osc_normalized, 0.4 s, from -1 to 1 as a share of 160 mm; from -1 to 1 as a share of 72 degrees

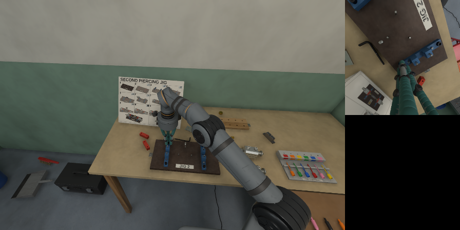R 556 247 47, -1 0 -100, -99 -17 1, 12. Base. Camera 24 177 714, 75 7 -66, 9 -100 0

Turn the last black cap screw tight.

[0.000, 0.000, -0.002, -0.006, -0.002, -0.534, 0.65, 0.000, 0.000, 0.000]
